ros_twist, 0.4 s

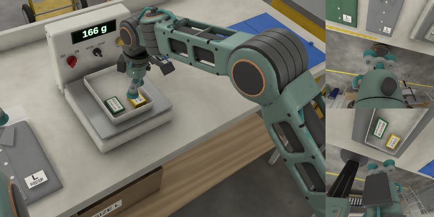R 675 -178 199, 2 0 -100, 65 -76 2, 40. L 622 182 337, 1 0 -100, 0 -100 0, 40. Camera 156 165 842, 50 -43 -75, -57 -82 9

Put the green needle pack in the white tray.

right_twist: {linear: {x: -0.029, y: -0.005, z: 0.031}, angular: {x: 0.00, y: 0.03, z: 0.00}}
right_gripper: {position: 0.040}
left_twist: {linear: {x: 0.000, y: 0.000, z: 0.000}, angular: {x: 0.00, y: 0.00, z: 0.00}}
left_gripper: {position: 0.040}
